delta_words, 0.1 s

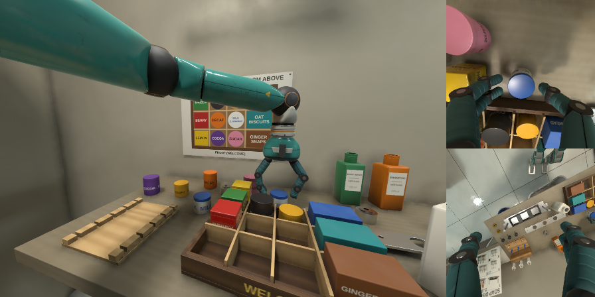R 470 -208 -7, 0 100 1, -76 -1 65, 126, tips 0 -75 146, 12 74 147, -12 74 147. L 150 171 383, -1 100 0, 96 1 -29, 59, tips 0 39 145, 12 -37 146, -12 -38 146. Base. Head 40 8. Camera 219, 0 14 99, 100 0 0

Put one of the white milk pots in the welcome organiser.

L down 1 close 6t500495500i500505500m500505500 B500500500
